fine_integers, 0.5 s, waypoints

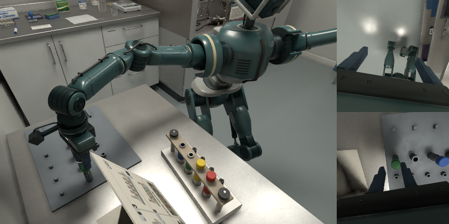R 345 -744 112, 3 -7 -100, -89 -45 0, 35. L 377 177 289, 0 0 -100, 0 -100 0, 110. Base. Camera 775 -654 606, -72 28 -63, 35 94 3
34518,-74420,11224,26412,-16222,903,3547,37684,17706,28940,31413,3,28,11000,0,0,0

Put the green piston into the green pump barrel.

34153,-74461,10406,26387,-16219,936,3547,37696,17723,28928,31415,2,21,11000,0,5,-1
